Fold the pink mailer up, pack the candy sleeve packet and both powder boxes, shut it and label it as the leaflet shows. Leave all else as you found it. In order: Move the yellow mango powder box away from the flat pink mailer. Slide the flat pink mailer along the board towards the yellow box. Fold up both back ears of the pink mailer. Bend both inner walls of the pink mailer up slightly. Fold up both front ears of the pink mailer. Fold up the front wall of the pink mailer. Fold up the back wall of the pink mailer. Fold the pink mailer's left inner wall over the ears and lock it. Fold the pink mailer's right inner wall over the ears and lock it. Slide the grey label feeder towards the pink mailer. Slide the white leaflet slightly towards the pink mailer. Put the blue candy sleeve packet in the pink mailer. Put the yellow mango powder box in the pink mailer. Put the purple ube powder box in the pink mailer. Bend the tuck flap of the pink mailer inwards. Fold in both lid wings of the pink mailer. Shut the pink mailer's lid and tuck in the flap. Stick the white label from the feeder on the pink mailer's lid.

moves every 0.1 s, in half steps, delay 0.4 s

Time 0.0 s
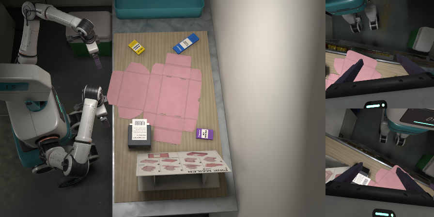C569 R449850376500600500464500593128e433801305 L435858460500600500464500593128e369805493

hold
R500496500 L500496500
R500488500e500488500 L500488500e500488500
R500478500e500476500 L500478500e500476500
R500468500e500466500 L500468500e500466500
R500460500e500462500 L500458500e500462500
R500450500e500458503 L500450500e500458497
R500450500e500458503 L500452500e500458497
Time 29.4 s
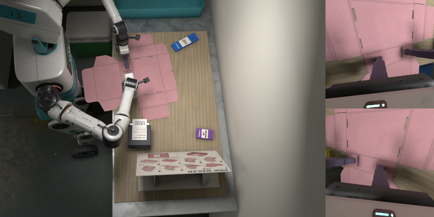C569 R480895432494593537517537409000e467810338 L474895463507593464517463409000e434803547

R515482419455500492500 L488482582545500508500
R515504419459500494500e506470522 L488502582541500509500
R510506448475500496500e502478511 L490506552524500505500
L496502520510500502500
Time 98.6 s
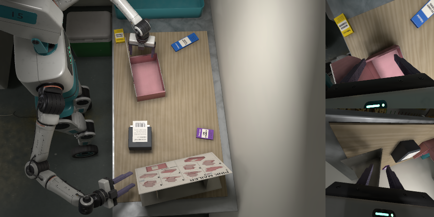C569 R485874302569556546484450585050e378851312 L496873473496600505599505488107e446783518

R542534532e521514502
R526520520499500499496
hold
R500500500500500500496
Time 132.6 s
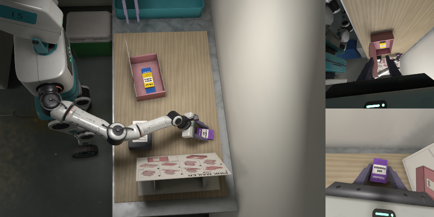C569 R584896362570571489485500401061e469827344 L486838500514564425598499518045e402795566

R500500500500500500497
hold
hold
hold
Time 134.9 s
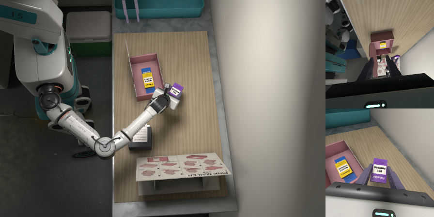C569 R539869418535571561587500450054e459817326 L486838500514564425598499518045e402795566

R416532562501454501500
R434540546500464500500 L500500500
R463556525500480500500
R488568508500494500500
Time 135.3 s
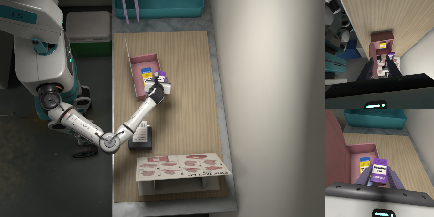C569 R518870437507571570600500490054e464821333 L486838500514564425598499518045e402795566

R500558500
R501536499500500500516
R500516500
hold
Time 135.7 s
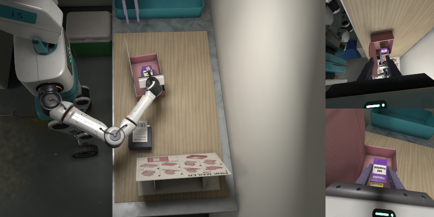C569 R504879447488571569598500517054e467826340 L486838500514564425598499518045e402795566

hold
R501500499
hold
hold
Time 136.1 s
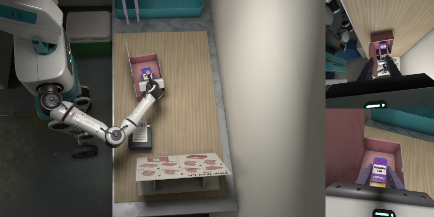C569 R504888447487571570598500518065e467830342 L486838500514564425598499518045e402795566

hold
R500458500 L498496491
R501418499499502501460 L494488481
R506414489492514512460 L488472463
R508434479487528525460 L484458444
R514456465481542536460 L484452431
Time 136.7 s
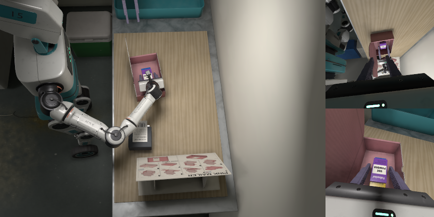C569 R504888447487571569598500518070e467830342 L486838500514564425598499518045e402795566

R515472454477550543464e500452492 L484450428
R514482447477556543500 L485452433
R513488445475558541500 L489456437
R511496444477560540500 L493460439
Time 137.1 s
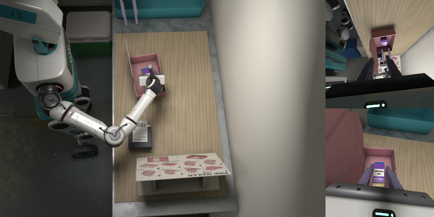C569 R505872445488573567599510507036e468821340 L484833493514564425598499518045e402792565

R511500444478560539500 L495466437e517466480
R511508444477562537500 L496472433
R511514447477564534500 L498478432500498500500
R511526452477564531500 L500486432
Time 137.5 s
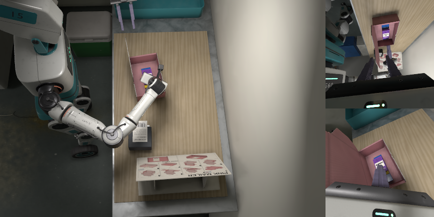C569 R508867434490581558586537464000e467812337 L481822478514565425598499518045e404787562

R510532461479560527500 L502492439
R507522478488538516500 L503496465
L501498489
R500500500499502501500
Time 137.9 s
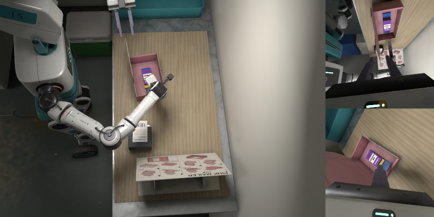C569 R511868422491587548547546425000e465808335 L480816463515565425598499518045e409780557

hold
hold
R500516500 L502520485499502499500
R499530499 L502540469500502497500
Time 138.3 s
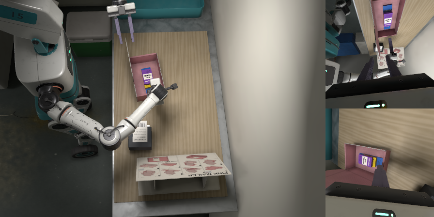C569 R512873416492590542516543411000e465807334 L480815455515565425598499518045e413777554

R499532499 L503550465
R499524499 L504550466
R500518500e499502499 L506550468
R500516500e499500499 L506546471499500499460
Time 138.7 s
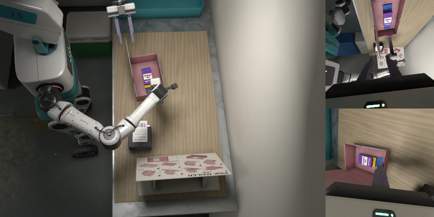C569 R512874417492591541516542411000e465807335 L480816454515564425598498518045e414777554

R501516499e500502500 L505530482499500499460
R501518499 L503512494500500500460
hold
R501520499 L503502500500500506472
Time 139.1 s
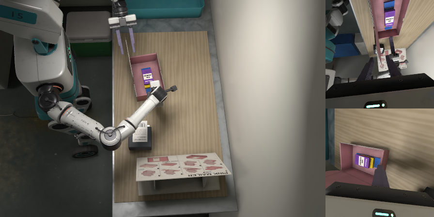C569 R512879416492591542516542411000e465809335 L481827446515564425598498517045e419778551

L510502502497500530500
L514504504492500556500
L514508504488500570500
L511512501488500573500
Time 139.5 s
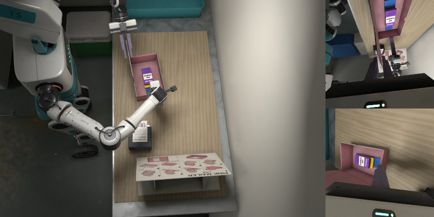C569 R512879416492590542517543411000e465809335 L481831444515564425598497517007e421779550

L510516502487500572500
L511518501488500570500
L511520501488500570500
L511522501488498573500
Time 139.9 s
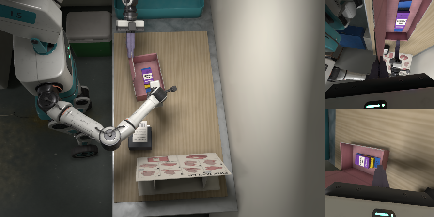C569 R512879417492590543516543411000e466809335 L484832444494561421594531517002e430784545

L510524499488498573500
L508524500487498572500
L507526499488498570500
L507522499490498560500
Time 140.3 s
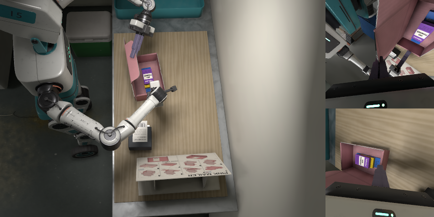C569 R512879417492590543516543411000e465809334 L486835445465542416565575511002e443796534

L503504497498498510500
L500486497506498456500
L497476497512498430500
L494478497512498427500
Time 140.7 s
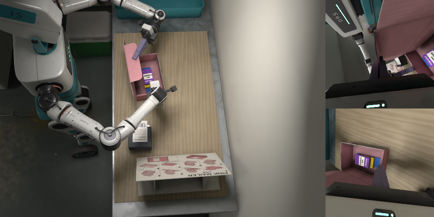C569 R512879417492590543516543411000e465809334 L488840445451511414517598503002e450814521

L493480498512498427500e454410563
L492482497510498434500e452424554
L497490497508498461500e469462534
L503496497502500487500e488488511
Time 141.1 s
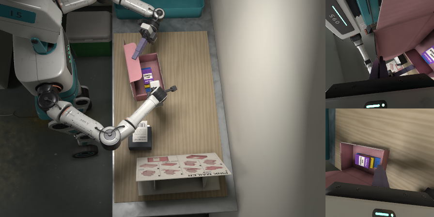C569 R512879417492590542517543411000e466809335 L487838445454524414536593506002e448807526

hold
hold
L501502499499500501534
hold
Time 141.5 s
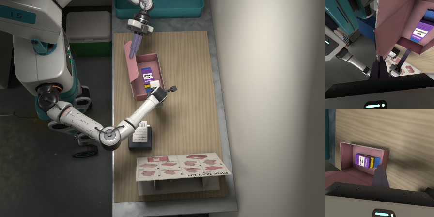C569 R512879417492590542517543411000e465810335 L485834444472549417574565513002e439792537

hold
hold
hold
hold
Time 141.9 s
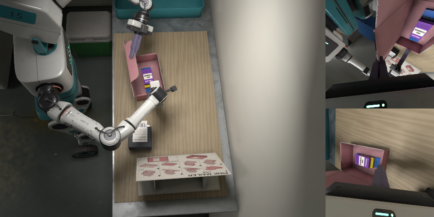C569 R512879417492590542517543411000e465809334 L485834444472549417575565513002e439792537

R501516499497502500500 L508498506501500501500
R501500499 L525482534510508505500
R502480496497502503536 L539466564515514508500
R498462489496512504500 L538462566517516506500
